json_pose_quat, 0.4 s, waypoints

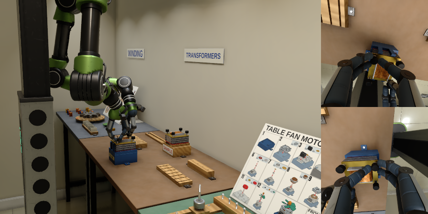R 226 -32 948, -3 4 -100, -100 -5 3, 12, tips 0 -15 144, 12 15 146, -12 13 147. L 305 32 948, -6 1 -100, 11 -99 -2, 12, tips 0 16 144, 12 -12 146, -12 -13 147. Base. Camera -216 -1375 1340, 44 88 -17, 90 -44 2
{"right": {"position": [0.226, -0.032, 0.948], "rotation": [0.002, -0.726, 0.688, 0.025], "gripper": 0.012, "thumb": [0.000, -0.015, 0.144], "index": [0.012, 0.015, 0.146], "middle": [-0.012, 0.013, 0.147]}, "left": {"position": [0.305, 0.032, 0.948], "rotation": [0.009, -0.998, -0.054, 0.031], "gripper": 0.012, "thumb": [0.000, 0.016, 0.144], "index": [0.012, -0.012, 0.146], "middle": [-0.012, -0.013, 0.147]}, "base": [0.000, 0.000, 0.000]}

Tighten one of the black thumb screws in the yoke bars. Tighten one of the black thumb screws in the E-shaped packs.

{"right": {"position": [0.227, -0.030, 0.949], "rotation": [0.005, -0.907, 0.420, 0.025], "gripper": 0.013, "thumb": [0.000, -0.019, 0.145], "index": [0.012, 0.010, 0.146], "middle": [-0.012, 0.012, 0.146]}, "left": {"position": [0.307, 0.032, 0.949], "rotation": [-0.006, -0.930, -0.367, 0.026], "gripper": 0.013, "thumb": [0.000, 0.019, 0.145], "index": [0.012, -0.010, 0.146], "middle": [-0.012, -0.014, 0.146]}, "base": [0.000, -0.001, 0.000]}
